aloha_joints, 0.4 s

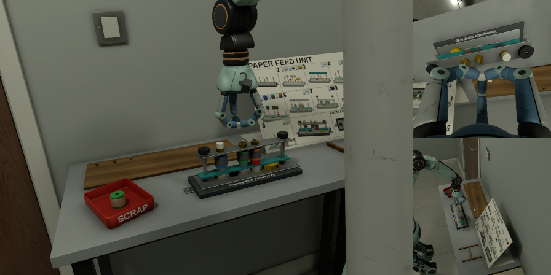R joints -10 18 115 -3 38 -35, 412 70 139, 1 -1 -100, 68 73 0, 12, tips 0 -14 132, 12 7 132, -12 7 132. Torso joints 271. Base. Camera -199 371 357, 89 -31 -34, -36 -93 -7
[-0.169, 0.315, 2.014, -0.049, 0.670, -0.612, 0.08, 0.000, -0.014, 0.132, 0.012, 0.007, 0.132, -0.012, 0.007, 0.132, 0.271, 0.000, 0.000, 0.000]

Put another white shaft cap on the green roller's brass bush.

[-0.159, 0.342, 2.062, -0.054, 0.600, -0.615, 0.00, 0.000, -0.008, 0.128, 0.003, 0.001, 0.125, -0.002, 0.001, 0.125, 0.271, 0.000, 0.000, 0.000]
